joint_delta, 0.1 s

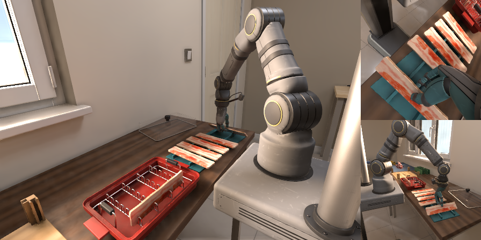R joints 38 27 1 110 2 44 -125, 354 -255 52, -4 -57 -82, 6 82 -57, 11, tips 13 27 105, 18 50 105, 3 50 105. Torso joints 551. Base. Camera -16 537 410, 60 -73 -34, -78 -62 -3

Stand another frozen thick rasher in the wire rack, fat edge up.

R499497500493502512505491t499505500i500495500m500495500 B500500500
